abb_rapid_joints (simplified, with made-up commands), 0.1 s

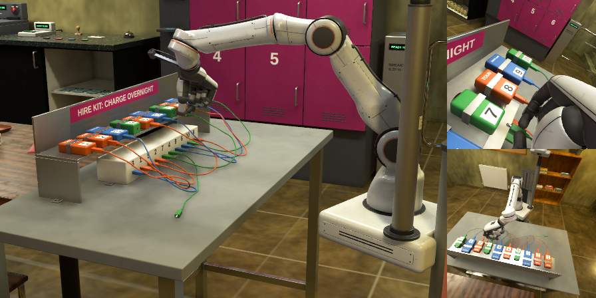R joints -28 29 71 -66 91 79, 720 201 947, 16 7 -98, 41 -91 0, 0, tips 26 52 155, 26 80 157, 9 64 88, -14 62 78, -32 60 71. Torso joints 360. Base. Camera -797 1453 1401, 70 -66 -28, -68 -73 0
MoveAbsJ [-28.5,29.5,71.2,-66.0,90.8,79.4], v10, fine, tool0;
g_MoveTo 0.0;
Set_thumb [25.6,51.8,154.9];
Set_index [26.2,80.0,157.0];
Set_middle [9.2,64.4,87.8];
Set_ring [-14.1,61.6,78.1];
Set_little [-31.9,59.8,71.3];
Set_torso [359.9];
Set_base [0.0,0.0,0.0];

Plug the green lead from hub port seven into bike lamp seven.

Set_thumb [27.4,63.6,149.3];
Set_index [28.6,68.3,150.5];
Set_middle [9.2,64.3,87.9];
Set_ring [-15.1,61.6,79.1];
Set_little [-31.3,59.7,71.7];
